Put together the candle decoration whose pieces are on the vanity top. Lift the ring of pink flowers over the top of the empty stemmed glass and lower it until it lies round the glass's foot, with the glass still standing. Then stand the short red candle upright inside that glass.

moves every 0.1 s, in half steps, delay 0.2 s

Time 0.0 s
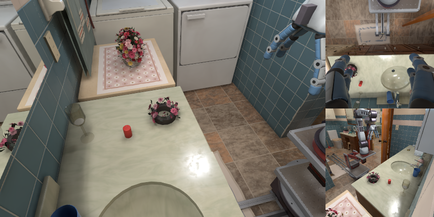C543 R574558344501600500523500403126t518426647i518574647m482574647r482426647e668492347

hold
B504500500
B514500500
B529500500
B544500500
B555500500
B562500500
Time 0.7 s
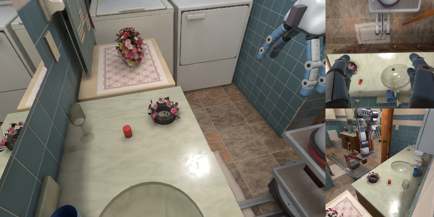C543 R567557342500600500523500403126t518426647i518574647m482574647r482426647e663492346

B565500499
B565500499
B560500500
B552500500
B541499500
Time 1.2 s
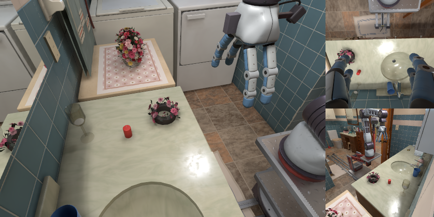C543 R533558334501600500522500403126t518426647i518574647m482574647r482426647e627492337

B527500500
B512500500
hold
hold
hold
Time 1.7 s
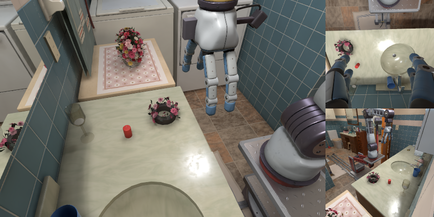C543 R521557332501600500522500403126t518426647i518574647m482574647r482426647e615492335

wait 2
Rt500499499i500502499m500502499r500498499
Rt500492496i500508496m500508496r500492496
Rt500482489i500518490m500518490r500482490
Rt500477484i500524485m500524485r500476485
Rt500481485i500521486m500521486r500479486
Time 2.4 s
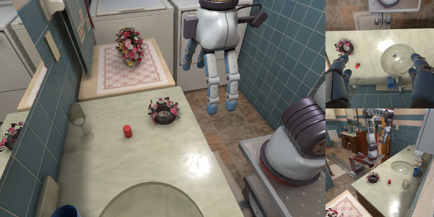C543 R521558332501600500522500403126t518417642i518582643m482582643r482418643e615492335

Rt500490491
hold
hold
hold
R496508512496508495500t500503502i500496502m500496502r500504502
R493518528490516491500t500505504i500494503m500494503r500506503
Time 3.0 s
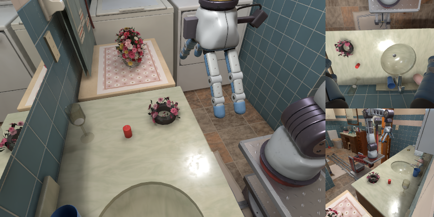C543 R521558332501600500522500403126t518399627i518602629m482602629r482398629e615492335

R486530545484526484500
R483536556481534481500t500501500i500501500m500501500r500499500
R479546568477542476500t500505503i500494504m500494504r500506504
R481550574476546472500t500502502i500498501m500498501r500502501
R478554579473548471500t500501501
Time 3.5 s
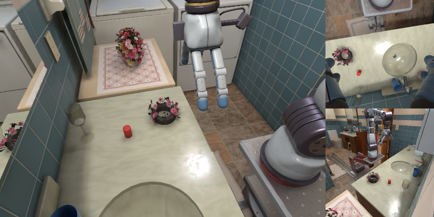C543 R518564341511599487502487401126t518403630i518598632m482598632r482402632e602491334

R478554579474546473500
R480554579474546473500
R480554577476548472500
R480554579474548473500
R480554579474548473500
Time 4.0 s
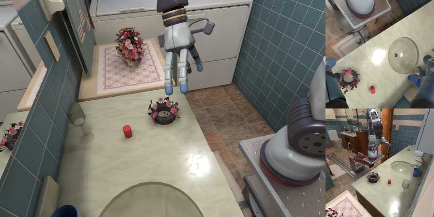C543 R514577360523587457457470415126t518405632i518595633m482595633r482405633e577494347

R481556576473546471500
R483558573473546471500
R484560571474548473500
R484562571474548473500
R485564568474548473500
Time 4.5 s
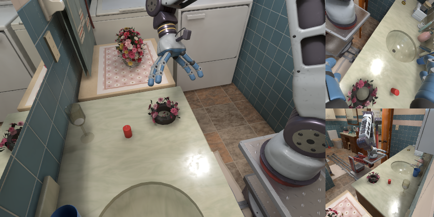C543 R509589377520571432423469445126t518405632i518595633m482595633r482405633e562503365

R485566566474548473500
R488566563474548473500
R487568561474546473500
R489560554477540476500
R490550546481534481500
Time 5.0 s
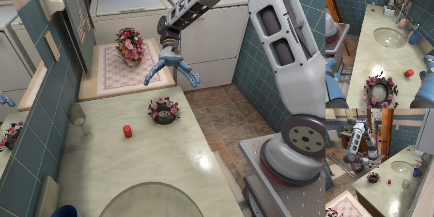C543 R505604393501549413402483489126t518405632i518595633m482595633r482405633e554519389

R494536532487526486500
R497526522490520491500
R498514511
hold
hold
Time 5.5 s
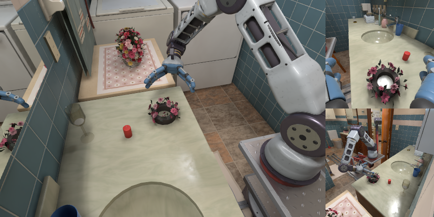C543 R502616404482536408402500519126t518405632i518595633m482595633r482405633e553531403

hold
R492520494t500500501i500498501m500498501r500502501
R484540491t500500501
R479558488t500504502i500493504m500493504r500507504
R479562488t500502502i500499501m500499501r500501501
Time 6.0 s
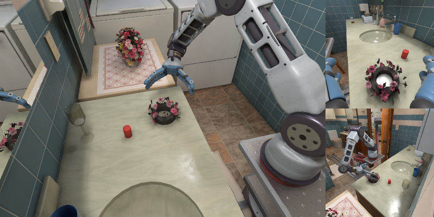C543 R500620403482536408402500519126t518405633i518594634m482594634r482406634e551533404

R482564489t500501501i500501500m500501500r500499500
R488560489
R492556490i500501499m500501499r500499499
R497552491t500503502
R499546492t500506504i500496502m500496502r500504502
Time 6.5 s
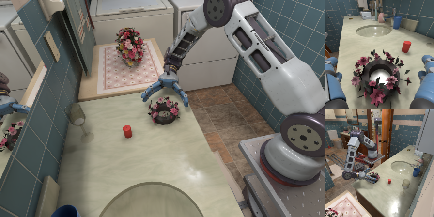C543 R496635400482536408402500519126t518407634i518593634m482593634r482407635e545542408

R500538494t500509507i500493505m500493505r500507505
R499524496t500510507i500490507m500490507r500510507
Rt500511507i500489508m500489508r500511508
Rt500510505i500488507m500488507r500512507
Rt500496498i500499500m500493504r500512506
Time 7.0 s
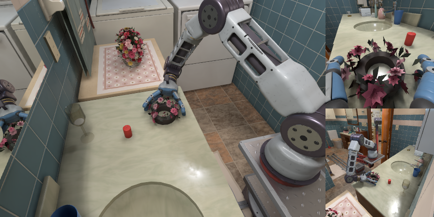C543 R496643399482536408402500519126t518419643i518584641m482584641r482416641e543547409

Ri500501499m500501499r500512503
Rr500510501
Rr500510500
Rr500509500
Rr500510500
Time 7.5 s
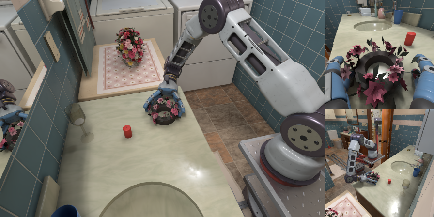C543 R496643399482536409402500519126t518416641i518583641m482582642r482434646e543547409

Rr500510500
Rt500506503i500498501m500497501r500502501
Rt500510505i500492504m500492504r500506502
Rt500512505i500486506m500487506r500512502
Rt500510503i500485505m500486505r500515501
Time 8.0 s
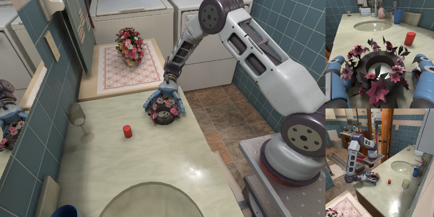C543 R496643399482536409402500519126t518421644i518582642m482581642r482442647e543547409

Rt500506502i500488504r500515501
Rm500488504r500516501
Ri500492503
Rt500505502m500490504
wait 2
R497474499500502500500
R492446496
R473422490500504500500
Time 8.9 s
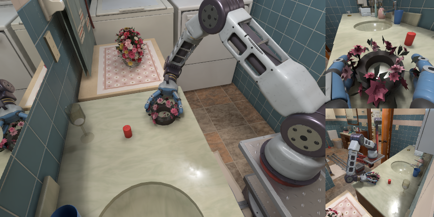C543 R496643399482536409402500519126t519425645i518577643m482578644r482443647e543547409

R452418483500508500500
R437414475500510500500
R430414473498512501500
R428414474498512501500
R426416474498514501500
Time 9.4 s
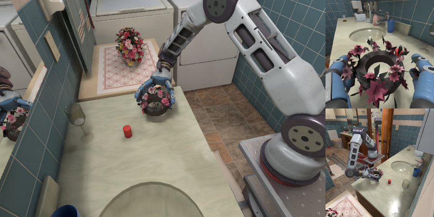C543 R484621395476537410403500526126t519425645i518577643m482578644r482443647e544533399

R421422472500514500500
R416430469500514500500
R411438467498514501500
R406448464498516501500
R401460464499516503500
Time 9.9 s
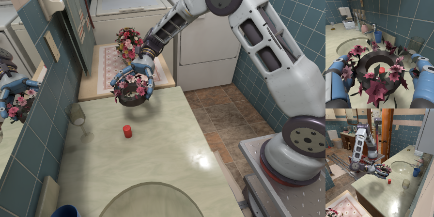C543 R463602387466537413407501537126t519425645i518577643m482578644r482443647e542526388

R397472463501516502500
R394486462500516500500i500493503r500517501
R394494460500516500500
R396500461501516502500
R402504466501516502500
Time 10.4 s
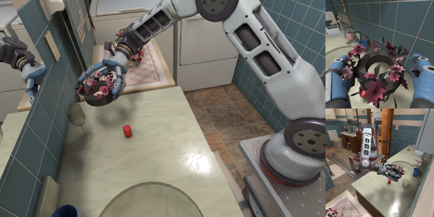C543 R437595378455537418412501548126t519425645i518577643m482578644r482443647e533529381

R421506472498514501500
R443506481498510501500
R470504491
hold
hold
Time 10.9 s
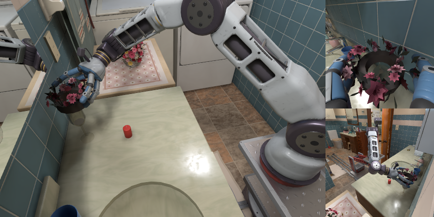C543 R419596372448536422417501556126t519425645i518577643m482578644r482443647e526533378

hold
R500500500
R499502498
R498514494
R495530491
R495544491
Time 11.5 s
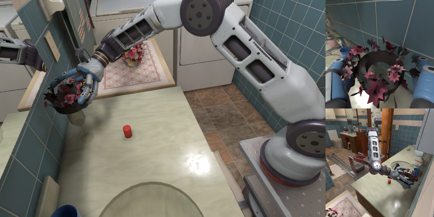C543 R418596371448536423417500556126t519425645i518577643m482578644r482443647e525534377

R499550496
R500560500
R501570502
R500582500
R500590500
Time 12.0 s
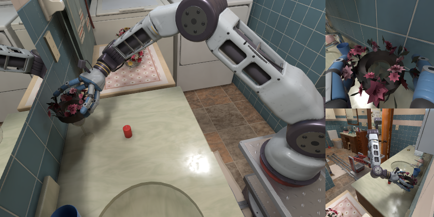C543 R418609370448536423417500556126t519425645i518577643m482578644r482443647e521540379

R500594500
R501588502t500504501i500493503
R501574502
R500558500
R500544500502502499500
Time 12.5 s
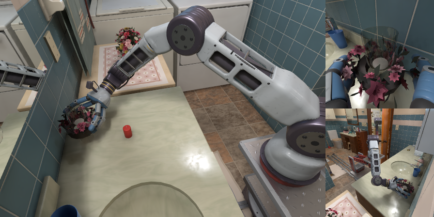C543 R418631370448536423417500556126t519425645i518577643m482578644r482443647e516552382

R500536500
R500530500
R500528500
R502518499
R500508500
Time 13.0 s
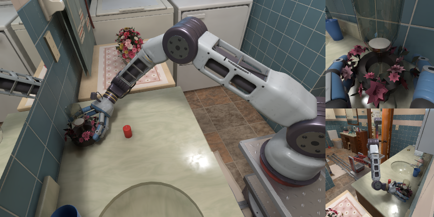C543 R418641370447537423418500557126t519426645i518577643m482578644r482443647e514558383

hold
hold
hold
Rt500501501i500497502m500495502r500508501
Rt501500500i500500501m500500501r500500501
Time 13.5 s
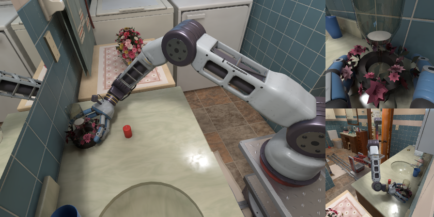C543 R418643370447537423418500557126t519424645i518580643m482580643r482441647e513558383

Rt500499500i500500501m500501500r500499500
Ri500499500m500500499
Rt499499500i500499500m500500499r500499500
Ri500500501m500501499
Rt500496498i500504499m500506496r500495500
Rt500494497i500505498m500511493r500488500
Rt500491495i500506497m500514492r500482497
Rt500492494i500506495m500515491r500479491
Rt500495496m500510494r500484491
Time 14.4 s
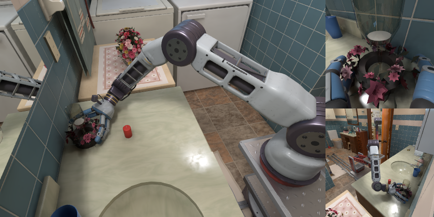C543 R418643370447537423418500557126t518418642i518584641m482587638r482431647e513559383

Ri500501498m500504497
Rm500499500
Rt500501501m500498501
R508496510500498500500m500498501
R520488529m500498501
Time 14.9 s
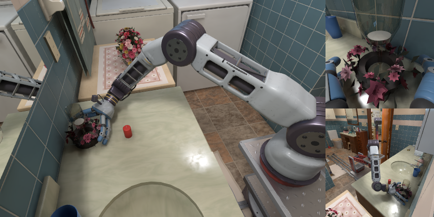C543 R418643370447537423418500557126t518411637i518588638m482598632r482412638e513559383

R533476546m500498501
R536462551m500497501
R533456546m500497502
R522454535m500497502
R514466523
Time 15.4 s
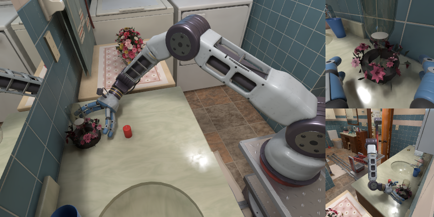C543 R424638379448537423417500556126t518412638i518588638m482593634r482412638e519554388

Rm500497502
R503496501m500497502
R499500498498500501500
hold
Rm500499501
